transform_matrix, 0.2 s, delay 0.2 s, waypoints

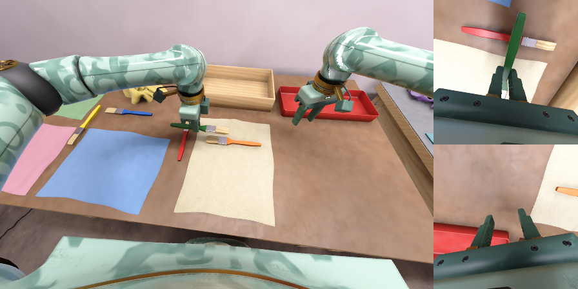R 527 -256 99, -1 -1 -100, -34 94 0, 45. L 496 92 74, 0 1 -100, 100 -7 0, 12. Base. Camera 169 4 480, 54 3 -84, 6 -100 0
right matrix: -0.940 -0.342 -0.010 0.527 -0.342 0.940 -0.007 -0.256 0.012 -0.003 -1.000 0.099; gripper: 0.045
left matrix: 0.072 0.997 -0.001 0.496 0.997 -0.072 0.010 0.092 0.010 -0.002 -1.000 0.074; gripper: 0.012
base: 0.000 0.000 0.000

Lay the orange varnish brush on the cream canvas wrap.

right matrix: -0.940 -0.342 -0.010 0.528 -0.342 0.940 -0.006 -0.255 0.012 -0.002 -1.000 0.099
left matrix: 0.083 0.997 -0.004 0.485 0.996 -0.083 0.011 0.041 0.010 -0.005 -1.000 0.075; gripper: 0.009
